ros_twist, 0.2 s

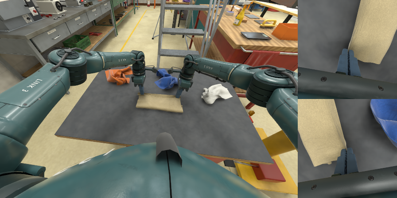R 570 -104 825, -17 14 -98, 99 -1 -17, 2. L 571 109 827, -16 -11 -98, -99 0 16, 2. Base. Head 7 49. Camera 107 10 1306, 65 8 -75, 13 -99 0

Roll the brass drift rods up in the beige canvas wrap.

right_twist: {linear: {x: 0.001, y: 0.000, z: -0.004}, angular: {x: 0.00, y: 0.02, z: 0.01}}
right_gripper: {position: 0.000}
left_twist: {linear: {x: 0.002, y: -0.001, z: -0.006}, angular: {x: 0.00, y: 0.00, z: 0.00}}
left_gripper: {position: 0.000}
cmd_vel: {linear: {x: 0.000, y: 0.000}, angular: {z: 0.00}}
head: {pan: 0.00, tilt: 0.00}
